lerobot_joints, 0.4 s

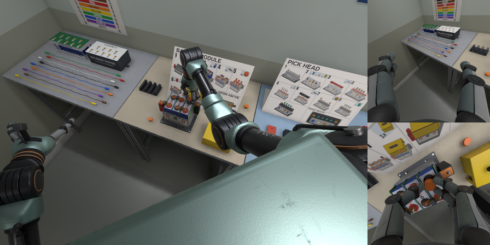R joints 34 2 69 2 -103 161, 591 -257 162, 0 0 -100, -95 -31 0, 15, tips 0 -16 145, 12 16 146, -12 16 147. L joints -13 17 136 0 -55 92, 531 282 348, 93 4 -37, -5 -97 -25, 126, tips 0 75 145, 12 -74 147, -12 -74 147. Torso joints 935. Base. Camera 117 -26 800, 47 -20 -86, -39 -92 0
{"right_j1.pos": 34.1, "right_j2.pos": 2.4, "right_j3.pos": 68.9, "right_j4.pos": 2.1, "right_j5.pos": -103.1, "right_j6.pos": 160.9, "right_grip.pos": 12, "right_thumb_x.pos": 0.0, "right_thumb_y.pos": -16.2, "right_thumb_z.pos": 145.2, "right_index_x.pos": 11.5, "right_index_y.pos": 16.4, "right_index_z.pos": 146.0, "right_middle_x.pos": -11.5, "right_middle_y.pos": 16.0, "right_middle_z.pos": 146.9, "left_j1.pos": -12.9, "left_j2.pos": 17.3, "left_j3.pos": 135.7, "left_j4.pos": 0.2, "left_j5.pos": -54.7, "left_j6.pos": 92.2, "left_grip.pos": 100, "left_thumb_x.pos": 0.0, "left_thumb_y.pos": 75.1, "left_thumb_z.pos": 145.4, "left_index_x.pos": 11.5, "left_index_y.pos": -74.1, "left_index_z.pos": 146.5, "left_middle_x.pos": -11.5, "left_middle_y.pos": -74.1, "left_middle_z.pos": 146.5, "t1.pos": 934.6, "forward.pos": 0.0, "left.pos": 0.0, "turn_left.pos": 0.0}

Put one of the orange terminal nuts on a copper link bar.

{"right_j1.pos": 34.0, "right_j2.pos": 2.3, "right_j3.pos": 69.9, "right_j4.pos": 1.9, "right_j5.pos": -103.9, "right_j6.pos": 116.9, "right_grip.pos": 18, "right_thumb_x.pos": 0.0, "right_thumb_y.pos": -20.2, "right_thumb_z.pos": 145.5, "right_index_x.pos": 11.5, "right_index_y.pos": 20.1, "right_index_z.pos": 146.2, "right_middle_x.pos": -11.5, "right_middle_y.pos": 20.0, "right_middle_z.pos": 147.1, "left_j1.pos": -12.9, "left_j2.pos": 17.2, "left_j3.pos": 135.7, "left_j4.pos": 0.1, "left_j5.pos": -54.7, "left_j6.pos": 92.1, "left_grip.pos": 100, "left_thumb_x.pos": 0.0, "left_thumb_y.pos": 75.2, "left_thumb_z.pos": 145.4, "left_index_x.pos": 11.5, "left_index_y.pos": -74.1, "left_index_z.pos": 146.5, "left_middle_x.pos": -11.5, "left_middle_y.pos": -74.1, "left_middle_z.pos": 146.5, "t1.pos": 934.7, "forward.pos": -0.1, "left.pos": 0.0, "turn_left.pos": 0.0}
